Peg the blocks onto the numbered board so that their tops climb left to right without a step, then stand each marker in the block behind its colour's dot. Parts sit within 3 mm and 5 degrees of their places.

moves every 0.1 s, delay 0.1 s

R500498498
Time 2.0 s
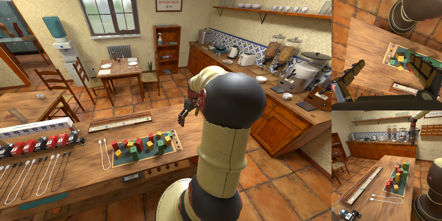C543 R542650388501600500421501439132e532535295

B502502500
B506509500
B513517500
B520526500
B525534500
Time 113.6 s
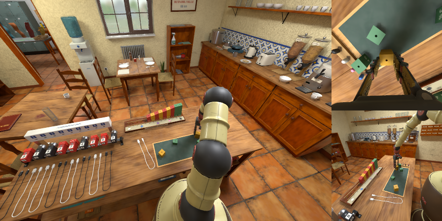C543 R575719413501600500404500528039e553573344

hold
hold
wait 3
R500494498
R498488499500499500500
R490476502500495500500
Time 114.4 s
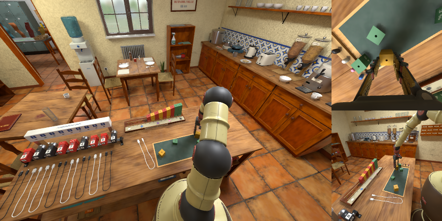C543 R575718412501600500404501528039e553573344

R479467506500490500500
R463461512500482500500
R448461516500476500500
R438461519500472500500
R435461521500469500500
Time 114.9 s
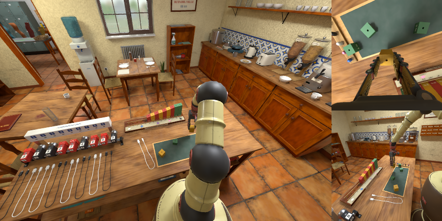C543 R556701419501600500400501498039e543565340

R434463522500468501500
R433466522500468501500
R433472521500468501500
R433478521500468501500
R433486521500468501500
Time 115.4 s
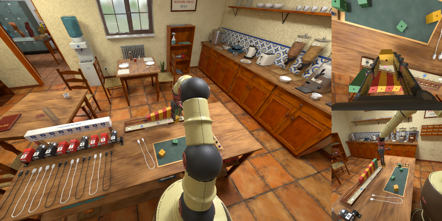C543 R522684431502600500418502443039e527561340

R433493521500469501500
R433497521501469501500
R433498521501468501500
R433499520501468501500
R434502520501469501500
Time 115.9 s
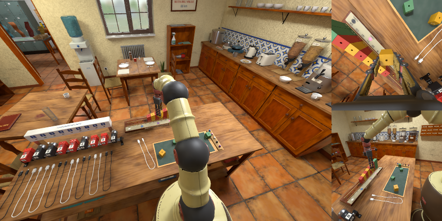C543 R486682443501600500464501407039e511569348

R435508520501469501500
R438514519501470501500
R446521516501475501500
R457525513501480501500
R473528508501487501500
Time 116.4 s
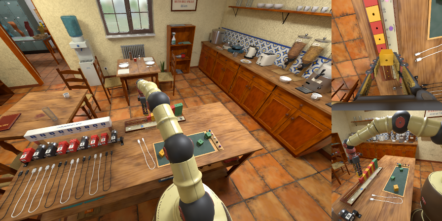C543 R454689453501600501515500401039e495588358

R487528503501493501500
R497526500
R501525499
R501522499
R501517499
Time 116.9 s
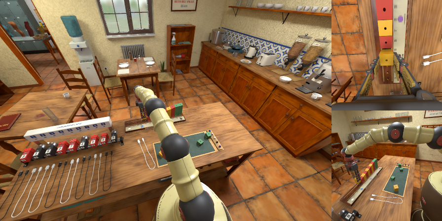C543 R449704455500600501525501403039e489601363

R501510498
R501504498
hold
hold
R500498499
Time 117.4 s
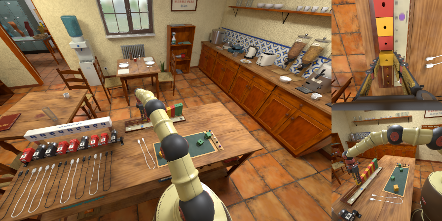C543 R449709455500600501525501403039e489604363

hold
hold
R502499498
R504501499
R504502499
R503503499
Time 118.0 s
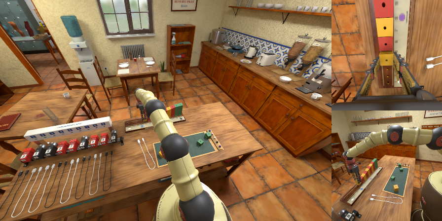C543 R449710455500600501525501403039e489604364

R501503498
R500502498
R500502498
R501503498
R501505498
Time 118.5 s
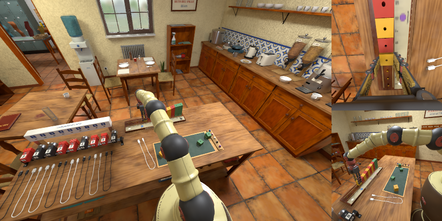C543 R450712456500600501525501403039e489605364

R500506499
R500503499
R500500498
hold
hold
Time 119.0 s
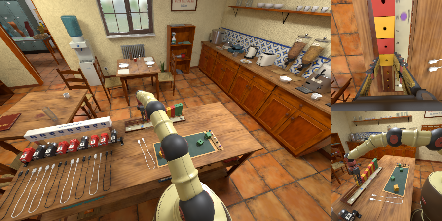C543 R450715456500600501525501403039e489607365

R500500498500500500519
hold
hold
hold
hold
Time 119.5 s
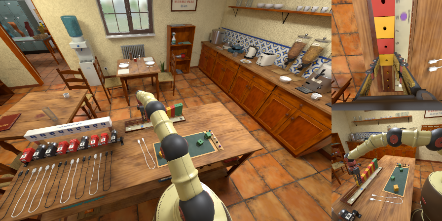C543 R450715456500600501525501403039e489607365

hold
R501497499
hold
R501496499
R500494498
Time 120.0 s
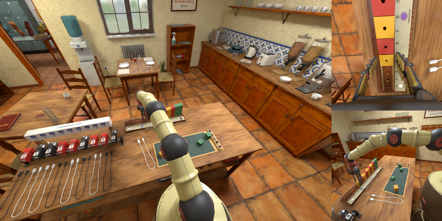C543 R450715456500600501525501403058e489607365

R500488498
R500482498
R502477498
R504476497
R513475495
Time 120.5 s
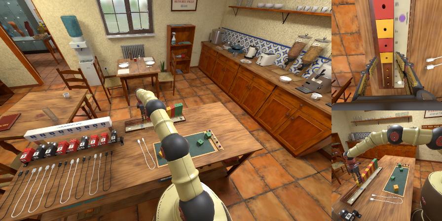C543 R450709455500600501525501403058e490603363

R528476490500499500500
R544477486
R557479481499499501500
R564484479499499501500
R567489479499498500500
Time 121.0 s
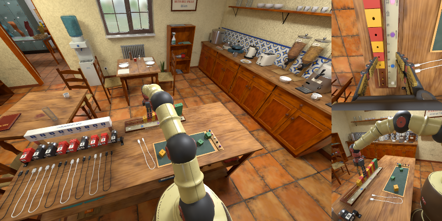C543 R468698450499600502526502403058e500586357

R567494479
R566497479499499500500
R566498478499499500500
R567498478499499499500
R567498479499498499500
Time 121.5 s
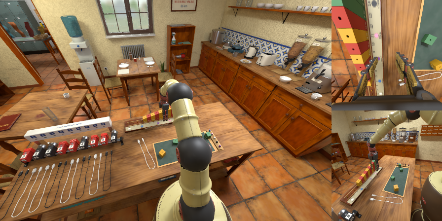C543 R503695439498600501528502404058e518571349

R567499479
R567500479499499500500
R567502478499499500500
R566505478
R566508479500498499500
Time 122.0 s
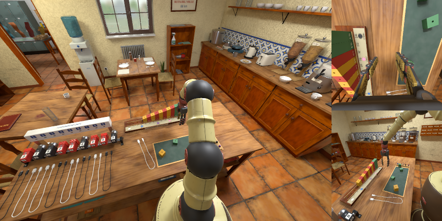C543 R538696428497600500531501405058e535565343

R567511479
R567513479499499499500
R566514479499499500500
R565513479499498500500
R560511481
